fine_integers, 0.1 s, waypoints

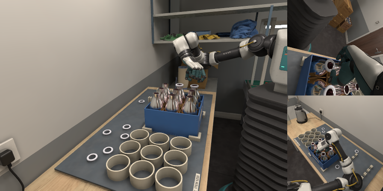R 358 -302 1127, 14 4 -99, -25 97 0, 21, tips 17 22 107, 17 72 108, 6 43 74, -10 40 66, -21 39 60. Base. Camera 1008 361 1409, -43 -83 -36, -88 47 -5
35824,-30189,112665,-3763,29698,293,2078,1692,2210,10710,1677,7248,10774,633,4327,7371,-957,4047,6599,-2096,3887,5989,0,0,0

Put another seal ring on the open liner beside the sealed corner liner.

37504,-33090,114358,-861,30159,-89,3222,1545,1403,10823,1543,7998,10898,632,4330,7427,-966,4094,6518,-2072,3881,5994,2,27,1
